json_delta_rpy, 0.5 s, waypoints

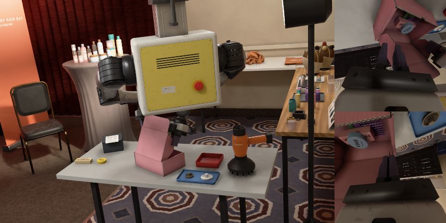R 340 -10 141, -27 41 -87, -82 -58 -2, 2. L 545 104 178, -52 5 -85, -57 -77 30, 16. Base. Camera -1396 223 830, 95 -12 -28, -16 -98 -11

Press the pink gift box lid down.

{"right": {"position": {"x": 0.7, "y": -1.2, "z": -2.8}, "rotation": {"roll": 1.5, "pitch": 1.3, "yaw": 0.0}, "grip": 0.00}, "left": {"position": {"x": -3.2, "y": 53.1, "z": 7.4}, "rotation": {"roll": -21.1, "pitch": 9.1, "yaw": 28.4}, "grip": 0.60}}
